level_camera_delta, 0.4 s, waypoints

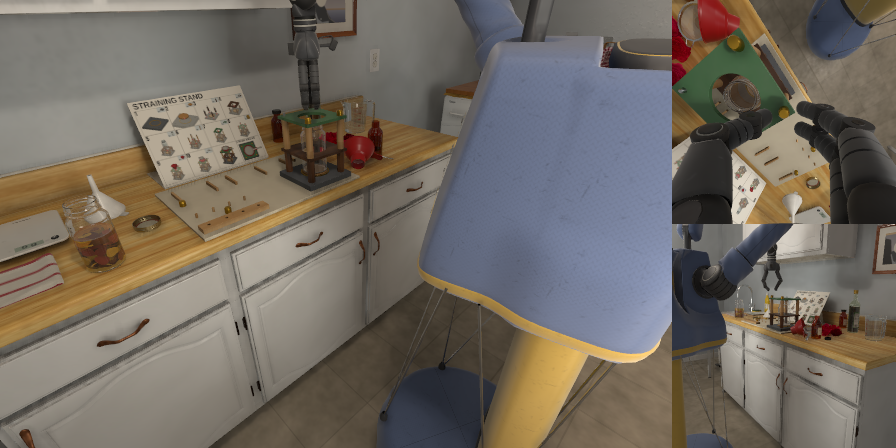R -80 223 1069, 1 100 2, 8 2 -100, 30, tips 0 -27 176, 15 25 178, -15 26 178. Base. Camera 1426, -1 52 86, 100 2 0

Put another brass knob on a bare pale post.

R405533439497558501501t500500500i500500500m500500500 B500500500
